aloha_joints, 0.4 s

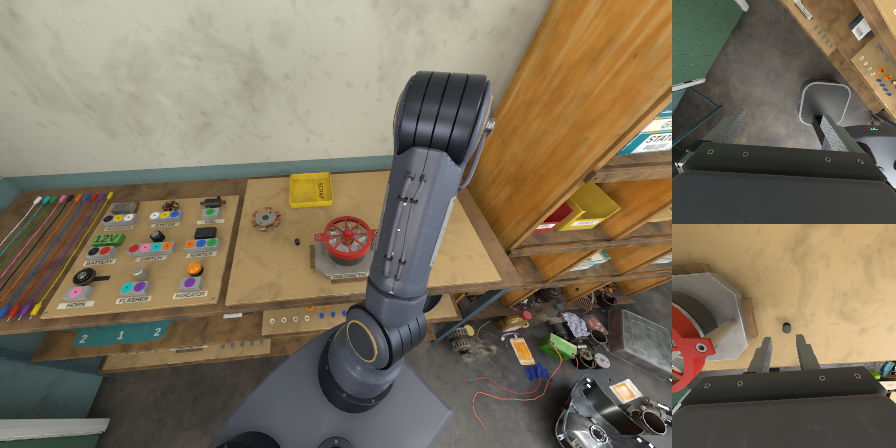R joints 9 15 -62 118 10 36 -39, 195 -504 112, 1 0 -100, -60 -80 -1, 34. L joints 21 -3 -6 94 -18 80 -25, 326 440 327, 0 0 -100, 0 -100 0, 110. Torso joints 583. Base. Head -43 52. Camera 27 -51 740, 45 -42 -79, -68 -73 0
[0.364, -0.046, -0.097, 1.635, -0.322, 1.401, -0.431, 1.00, 0.156, 0.257, -1.086, 2.063, 0.180, 0.633, -0.681, 0.31, 0.583, 0.000, 0.000, 0.000, -0.745, 0.909]

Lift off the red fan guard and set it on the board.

[0.364, -0.046, -0.098, 1.633, -0.321, 1.403, -0.432, 1.00, -0.230, -0.009, -1.026, 2.096, -0.336, 0.824, 0.042, 0.34, 0.583, 0.000, 0.000, 0.000, -0.745, 0.909]
